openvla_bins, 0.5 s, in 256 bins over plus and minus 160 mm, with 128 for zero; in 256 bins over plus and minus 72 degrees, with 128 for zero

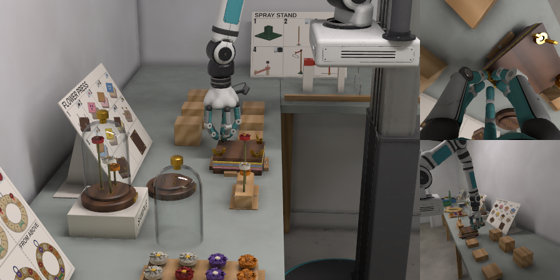R 34 -19 1894, 1 94 35, -26 35 -90, 23, tips 0 -19 146, 18 -6 147, 12 16 147, -11 16 146, -18 -6 146. Base. Camera 730, -1 -94 -35

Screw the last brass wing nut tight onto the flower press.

130 127 132 129 223 165 36 128 127 129 128 128 128 127 127 128 128 128 128 128 128 128 128 128 128
